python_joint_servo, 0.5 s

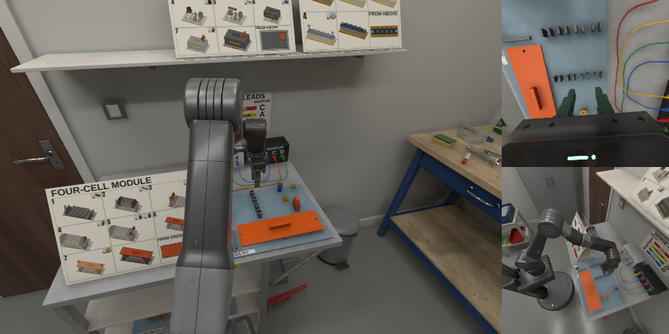R joints 26 50 65 0 65 -107, 578 -319 126, 0 0 -100, 99 -16 0, 37. Torso joints 523. Base. Camera -86 -34 711, 75 -30 -58, -37 -93 0
arm.servo_j([0.445, 0.874, 1.134, 0.001, 1.133, -1.860])
arm.gripper.move(0.037)
torso.move(0.523)
base.move(0.000, 0.000, 0.000)

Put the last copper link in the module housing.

arm.servo_j([0.653, 0.916, 1.088, 0.001, 1.138, -2.068])
arm.gripper.move(0.041)
